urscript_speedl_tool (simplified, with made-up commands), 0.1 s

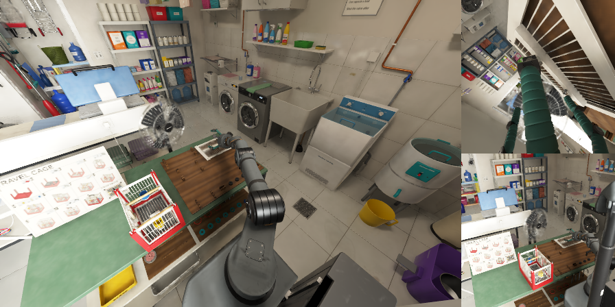R -128 714 975, -55 43 71, 27 90 -34, 125. Base. Camera 798, 0 66 75, 100 0 0

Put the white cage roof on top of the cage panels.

speedl(in_tool([0.003, 0.010, 0.003, 0.00, 0.00, 0.00]), a=5)
rq_move(6)
set_base([0.000, 0.000, 0.00])
